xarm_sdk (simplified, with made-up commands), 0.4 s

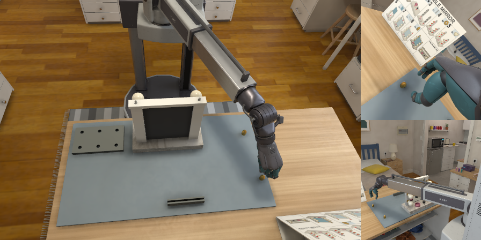R 825 381 115, 0 -1 -100, 92 38 0, 46, tips 15 17 122, 24 78 123, 6 78 123, -9 31 78, -19 32 71. Base. Camera 1184 1 973, -56 7 -83, 5 100 5
arm.set_servo_cartesian([824.7, 381.3, 114.9, -179.8, 0.7, 112.6])
arm.set_gripper_position(418)
arm.move_thumb(15.0, 17.0, 122.2)
arm.move_index(23.5, 77.5, 123.0)
arm.move_middle(6.1, 78.0, 122.9)
arm.move_ring(-9.2, 31.4, 78.4)
arm.move_little(-18.5, 31.7, 70.9)
base.move(0.0, 0.0, 0.0)

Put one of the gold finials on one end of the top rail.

arm.set_servo_cartesian([829.5, 397.1, 71.3, -180.3, 0.3, 113.2])
arm.set_gripper_position(413)
arm.move_thumb(15.0, 17.3, 122.2)
arm.move_index(23.5, 77.3, 123.0)
arm.move_middle(6.1, 77.5, 122.9)
arm.move_ring(-8.2, 31.4, 77.4)
arm.move_little(-17.6, 32.0, 71.1)
